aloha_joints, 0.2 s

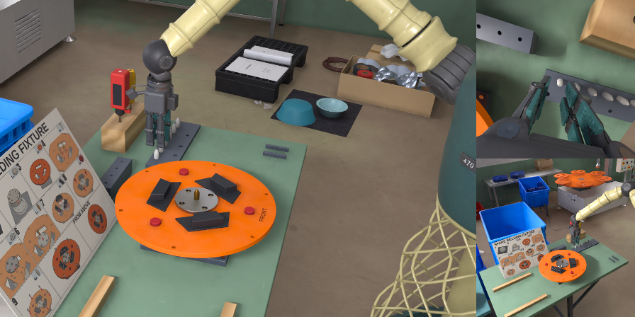R joints 138 39 2 89 -39 -50 41, 755 -557 87, 0 1 -100, -65 -76 -1, 29. Torso joints 579. Base. Camera 1308 812 911, -44 -74 -51, -88 46 9
[2.414, 0.674, 0.034, 1.561, -0.681, -0.867, 0.722, 0.26, 0.579, 0.000, 0.000, 0.000]

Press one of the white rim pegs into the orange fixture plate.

[2.396, 0.684, 0.031, 1.552, -0.691, -0.852, 0.716, 0.26, 0.579, 0.000, 0.000, 0.000]
